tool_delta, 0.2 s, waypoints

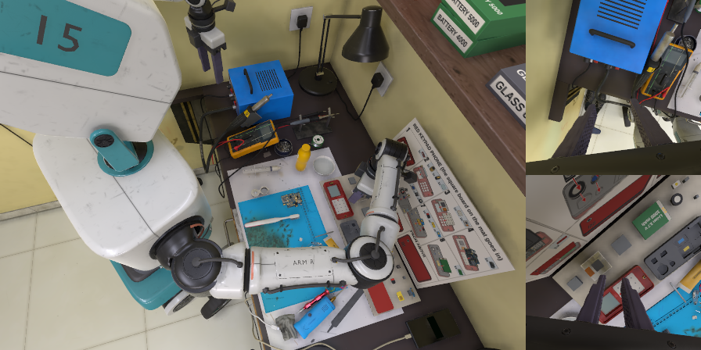R 321 840 348, -4 100 -3, -54 -5 -84, 27. L -152 648 694, 0 100 0, 66 0 -75, 60. Base. Camera 898, 1 89 45, 100 -2 0

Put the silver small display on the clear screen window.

R516474500502498565500 L500499499501501500500 B500500500
